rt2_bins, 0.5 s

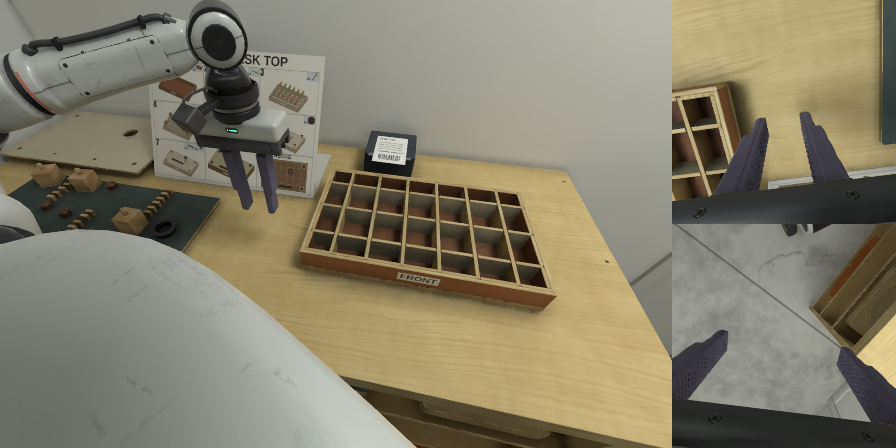R 335 -368 161, 0 0 -100, 53 85 0, 128. L 335 415 110, 0 -1 -100, -49 87 -1, 38. Base. Head 41 46. Camera 130 53 462, 52 46 -72, 66 -75 0

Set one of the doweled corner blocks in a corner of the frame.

0 128 128 128 128 128 128 0 64 223 132 128 128 130 180 128 128 128 128 128
